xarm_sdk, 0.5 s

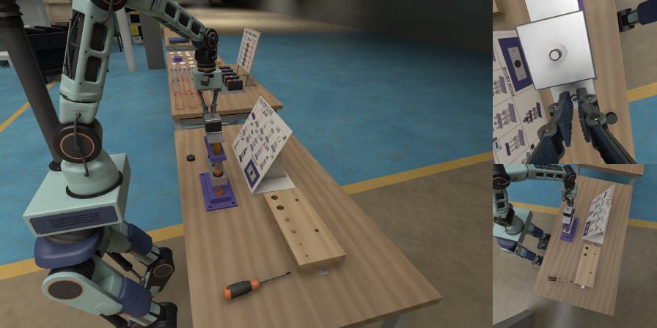R 404 241 287, 0 0 -100, -100 -4 0, 9. Base. Camera 278 -740 699, 22 82 -53, 96 -26 0
arm.set_servo_cartesian([404.4, 240.7, 286.6, 179.9, -0.1, -87.8])
arm.set_gripper_position(56)
base.move(0.0, 0.0, 0.0)

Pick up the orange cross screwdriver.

arm.set_gripper_position(148)
